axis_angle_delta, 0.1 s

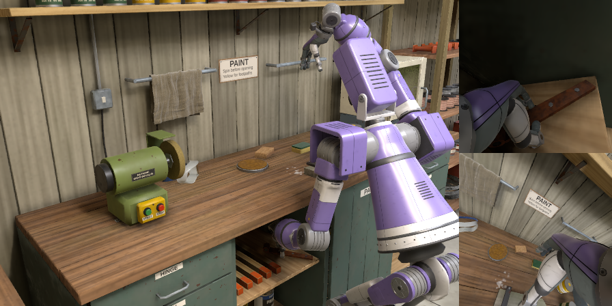R 438 42 1347, -5 0 -100, 100 0 -5, 96, tips 15 -12 123, 21 106 124, 4 106 125, -13 107 122. L 455 151 519, 4 -1 -100, -81 58 -4, 15, tips 16 -26 107, 17 -68 108, 6 -45 63, -10 -43 56. Camera -1011 1090 1582, 86 -40 -31, -43 -90 -3

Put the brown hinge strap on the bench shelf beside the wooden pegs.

right position: 0.0 0.0 0.0
left position: 0.8 0.1 -1.1; rotation: 0.23 0.84 0.49 1.5; gripper: 0.0; thumb: 0.1 -1.3 -0.6; index: 0.2 1.2 -0.5; middle: 0.0 0.0 0.0; ring: 0.0 0.0 0.0
